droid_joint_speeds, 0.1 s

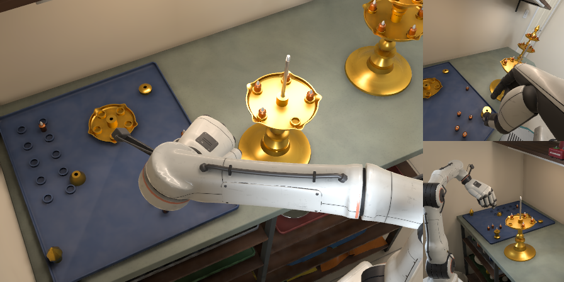R joints -43 -6 103 -79 110 91, 495 168 207, 31 3 -95, 26 -96 6, 22, tips 21 36 176, 22 97 178, 9 62 106, -14 57 94, -30 55 84. Torso joints 283. Base. Camera -40 506 1182, 46 -34 -82, -60 -80 -1

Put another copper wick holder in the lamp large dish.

[-0.23, 0.44, 0.01, 0.09, 0.20, 0.78, 0.84, 0.000, 0.000, 0.000, 0.000, 0.000, 0.000, 0.000, 0.000, 0.000, 0.000, 0.000, 0.000, 0.000, 0.000, 0.000, 0.000, 0.000, 0.000, 0.00]
